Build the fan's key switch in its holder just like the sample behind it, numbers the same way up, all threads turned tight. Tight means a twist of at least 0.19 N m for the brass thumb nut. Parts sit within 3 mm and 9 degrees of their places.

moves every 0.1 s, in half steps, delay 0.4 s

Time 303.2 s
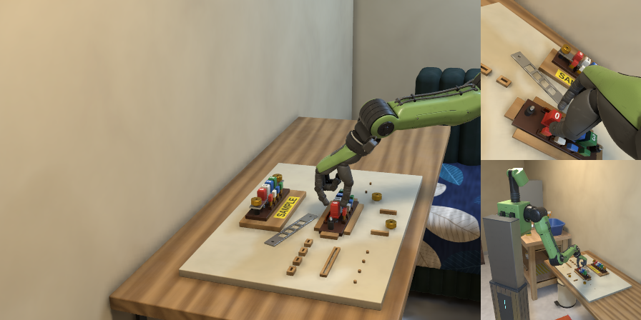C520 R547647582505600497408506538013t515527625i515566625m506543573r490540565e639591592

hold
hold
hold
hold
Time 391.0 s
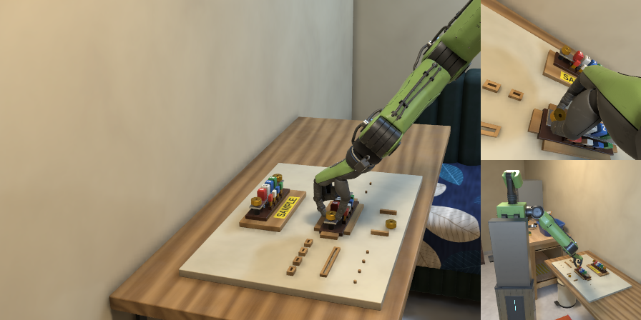C520 R544650572499600502424498565010t514529624i516562626m506545563r490542556e614575602

hold
hold
Rt502508498i502489497
Rt502505499i501493498
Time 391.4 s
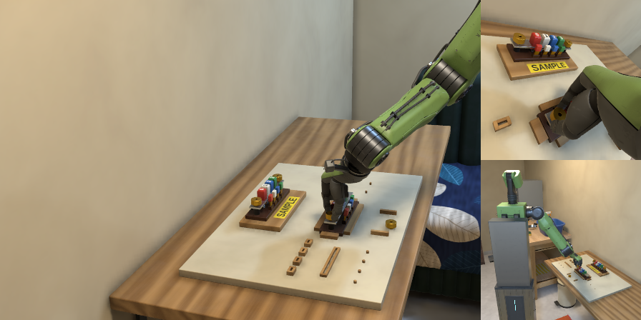C520 R544650572491600502476496597009t515530624i515563625m506545562r490543556e611583590

R501504494m500499501r500500501
R504502493m500499502r500500502
R504502493500500500500
Rt501507499i501491498
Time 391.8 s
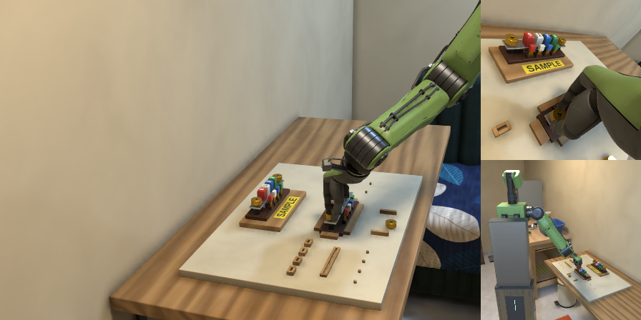C520 R544650572489599502480496598009t515530624i515563625m506545562r490543556e611583589

Rt501508498i501489497
Rt501507499i501491498m500501500r500500499
Rt501503499i501495499
R501504494500498500500t501500500i500499500m500499500r500500501
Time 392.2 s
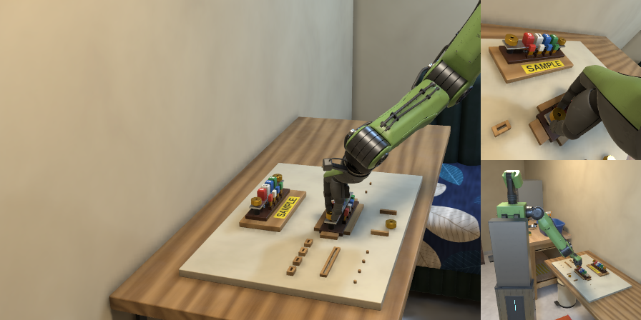C520 R545650572489599502480496598010t516529624i515564625m506544564r490543557e611583589

R500504496501478494500t500498500i500501500m500499500r500500501
R497504496504438484500t500497500i500502500
R497504496506406481500t499495500i500503499
R497506496505392487500t500496500i500503499
R499508497503390495500m500500501
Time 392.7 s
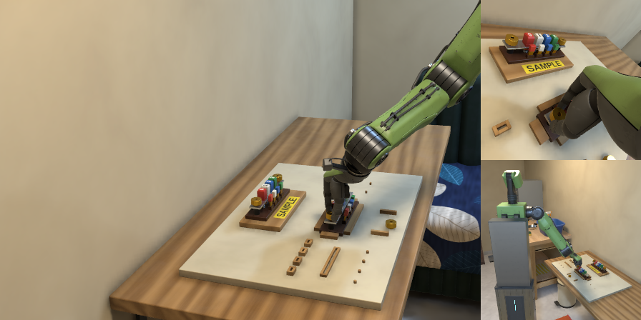C520 R545650571490599502479496598010t516529624i515565626m506545564r490543557e611583589

R501508498500388500500t500499500m500500505r500498504
R502506497497388501500m500500506r500499505
R504506497497388501500m500500506r500499505
R504506497505390503500m500500502r500499504
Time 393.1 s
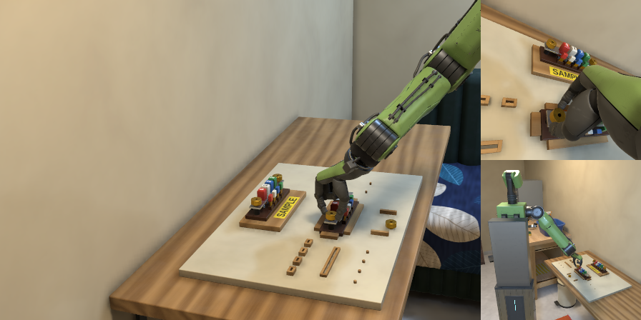C520 R544650571499600503428498569016t515525624i515568625m506544564r490543558e613576600

R502504497522394510500m500500502r500499503
R500504496526416515500m500500502
R499504497515456511500r500500501
R497504498505488503500m500500502r500500501
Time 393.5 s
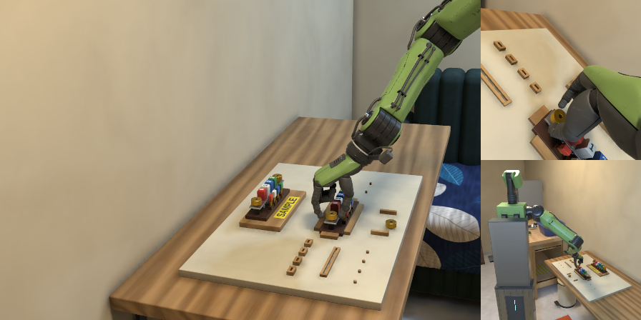C520 R544650571498600502400498493017t516524624i515570625m506543570r490541562e611559614

Rm500500502
R497506498
Rt499505500i500496500
R496506500
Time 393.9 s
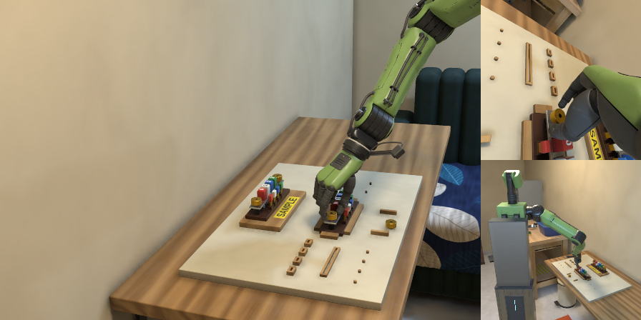C520 R545650571486598511422496438017t516524624i515570625m506543572r490540565e608553616

R496506500i500496500
Rt500504500i500496500
Rt500499500i500496500
Ri500495500
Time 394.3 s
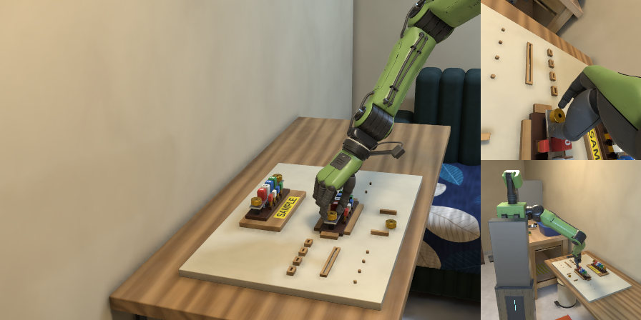C520 R544650571486598512422496438014t515526624i515568625m506543574r490540566e608553616

R497506498493516496500t500504499i500496499
R495506502479548488500t501511497i501491497m500500498r500500497
R495506502474576485500t502514496i502489496m500500497
R496506500483588490500t502512497m500500497r500500497
R498504499493592496500t502512497i502488496m500500497r500500497
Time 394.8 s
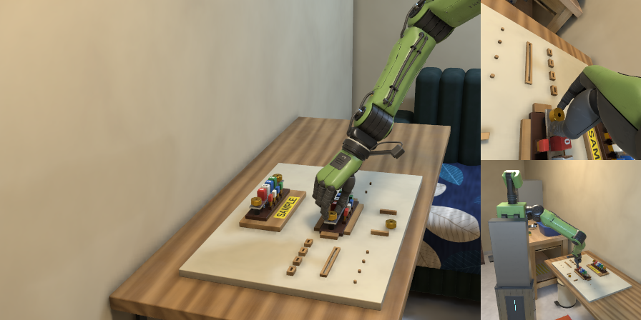C520 R544650571486598512422496438011t515527625i515565626m506543574r490540566e608553616

R499504497500594500500t502514496i502487496m500500497r500500497
R499504497503594499500m500500497r500500497
R499504497503594499500m500500497r500500497
R501504498502594501500m500500497
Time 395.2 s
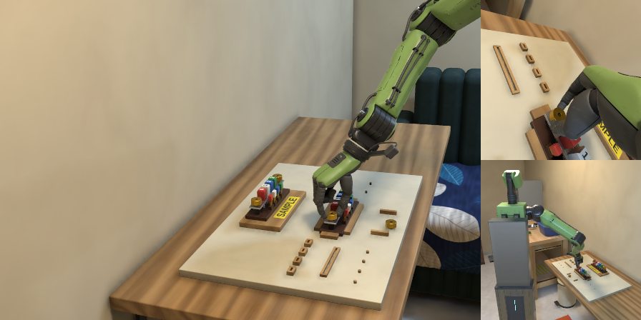C520 R544650572497600501402498482009t514530624i515564625m507543571r490540563e610556615

R502504497501592503500m500500497r500501497
R504504497498592508500
R506504497495590518500t502512497i501488497m500501498
R506504497494572519500t502511497i501490497m500501498r500501499
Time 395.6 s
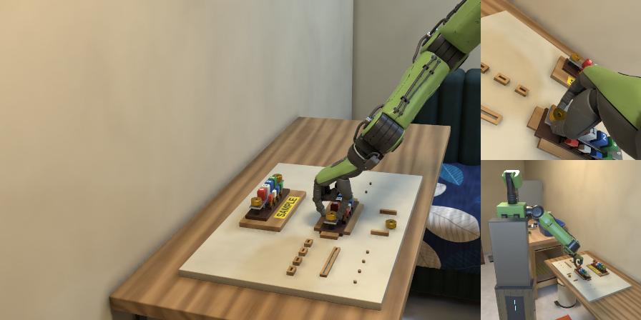C520 R544650572499600502413498549009t514530624i516563625m507543568r490540559e614571606

R504504497499536511500t502506499i501494499
R502504497501510503500t501505499
Rm500500501r500500501
hold
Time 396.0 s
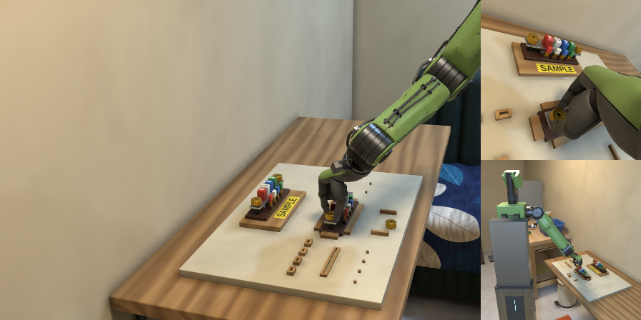C520 R544650572494600502464496593009t515530624i515564625m507544565r490541557e612582592

Rt500504499i500497499
R500506496500498500500t500501500i500499500m500500499r500500499
R499504497501478494500t500499500i500501500
R497504498504438484500t500497500i500503500
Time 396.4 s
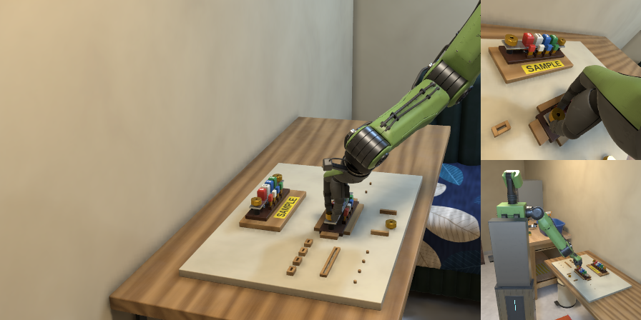C520 R545650572489599502480496598010t516529624i516564625m507544564r490542557e611583590

R495506497506406481500t500496500i500504500
R497508496505394487500
R500506496503390495500t500498500
R502506497498388499500
R502506497497386501500m500500502r500500502
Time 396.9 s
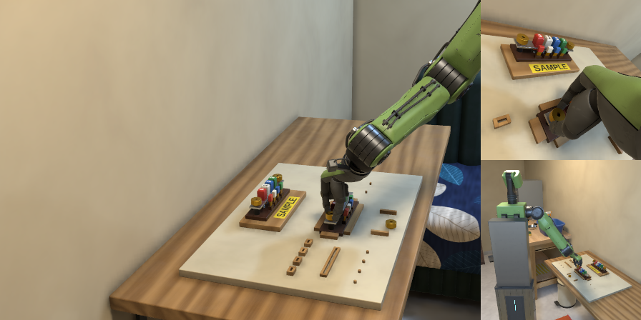C520 R544650572495600502460496591012t515528624i516566625m507544563r490542556e612581593

R502506497497388501500m500499506r500499505
R503506495505390503500m500498507r500498506
R503504495522394510500m500499507r500498506
R500504496526416515500m499500505r500499505
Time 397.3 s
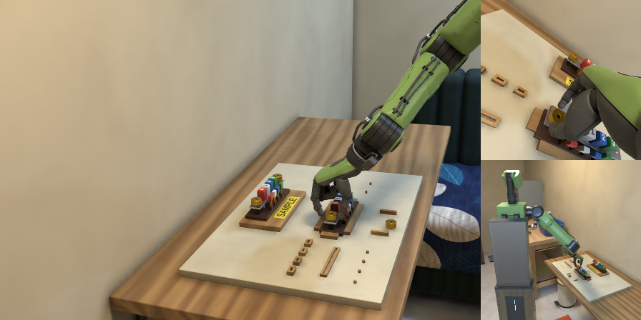C520 R544650572499600503406498534017t515524624i515569626m507544563r490542556e613567609

R499504497515456511500m500500502r500500504
Rm500500502
Rm500501502
hold
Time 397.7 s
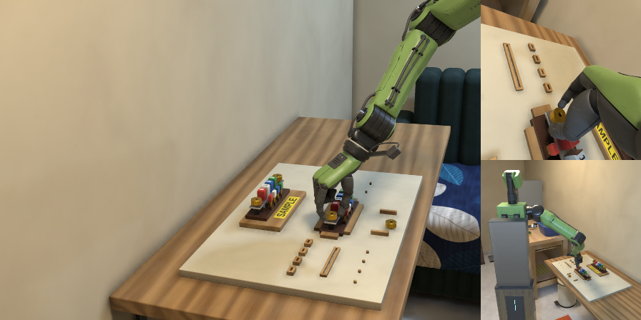C520 R544650571492599507411496454016t515524624i515569626m507542570r490540562e609554616

hold
hold
R496506500
hold
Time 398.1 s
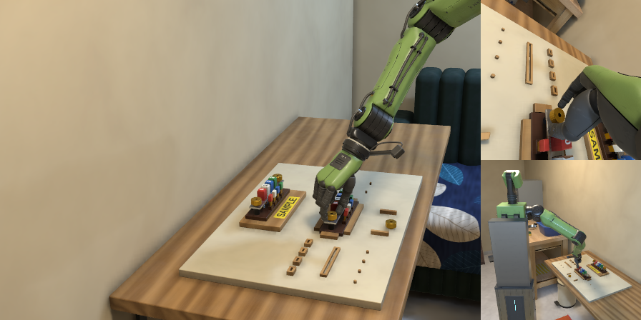C520 R544650571486598511422496438017t515524624i515569626m506543574r490540566e608553616

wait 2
R497506498t500505500i500494500
hold
Rt500505500i500494500
Rt500505500i500498500
Rt500504499i500494498
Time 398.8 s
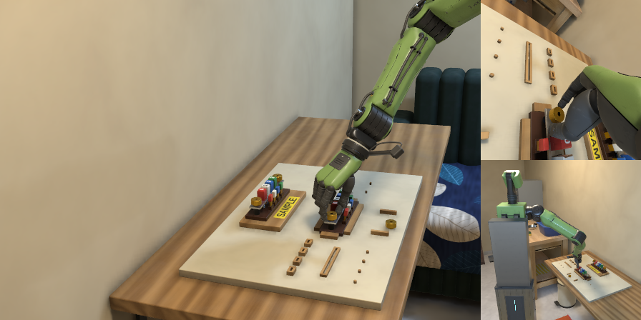C520 R544650572486598511422496438017t515524624i516569626m506544574r490540566e608553616

Rt500509497i501489496m500500497r500500498
Rt501514496i502484495r500500497
Rm500500497
Rm500500497r500500497
Rm500500497r500500497
R497504498495516497500t501513496m500500497
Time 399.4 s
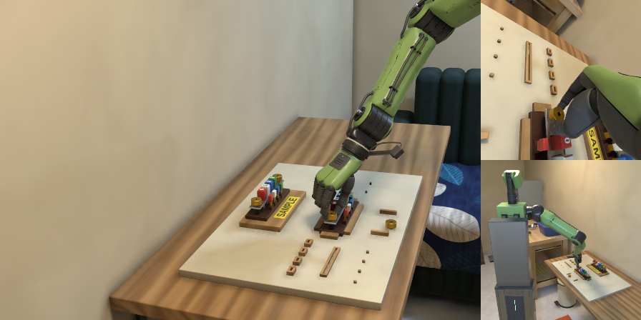C520 R544650572486598511422496438010t515529624i515564625m506544574r490540566e608553616

R494504499482548488500m500500497r500500497
R494504499474574485500
R496504500483588490500m500500497r500501497
R497504498493592496500t502512497i502489497m500500497
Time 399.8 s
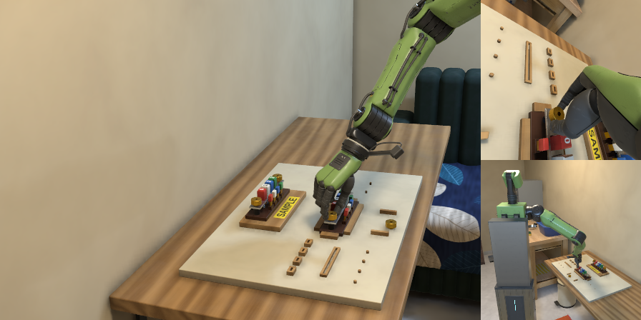C520 R544650572486598511422496438009t516530624i515563625m506544570r490540562e608553616

R499504497498594499500t503514496i502488496m500500497r500501498
R499504497502594501500t504515496i502487496m500501498r500501499
R499504497503592499500m500501498r500501499
R500504496502592501500i502488496r500501499
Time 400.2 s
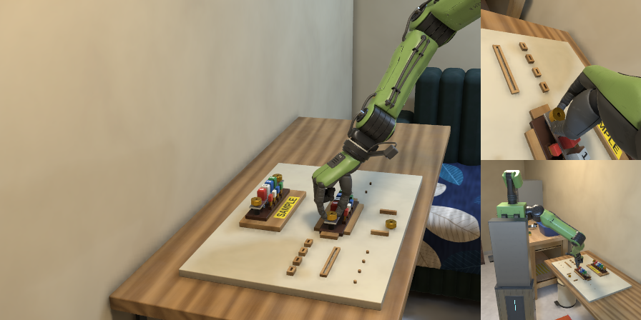C520 R544650572497600501402498482009t514529624i515562625m507544566r490540558e610556615

R502504497501594503500
R502504497498592508500
R505504496495590518500
R505504496494572519500
